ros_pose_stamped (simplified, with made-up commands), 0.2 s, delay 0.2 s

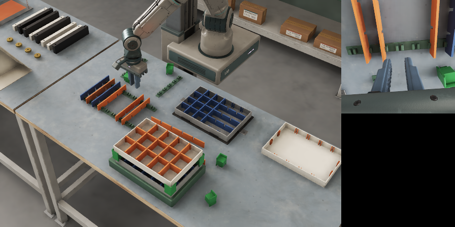R -43 -440 88, 0 0 -100, -100 -1 0, 20. Base. Camera 1010 -1481 1345, -46 55 -70, 77 63 0
pose: {position: {x: -0.0427, y: -0.4405, z: 0.0878}, orientation: {x: 0.712, y: -0.702, z: 0.000, w: 0.000}}
gripper: {position: 0.0202}
base: {forward: 0.0000, left: 0.0000, turn_left: 0.000}

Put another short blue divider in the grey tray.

pose: {position: {x: -0.1274, y: -0.4791, z: 0.0869}, orientation: {x: 0.712, y: -0.702, z: -0.001, w: 0.002}}
base: {forward: 0.0001, left: 0.0000, turn_left: 0.000}
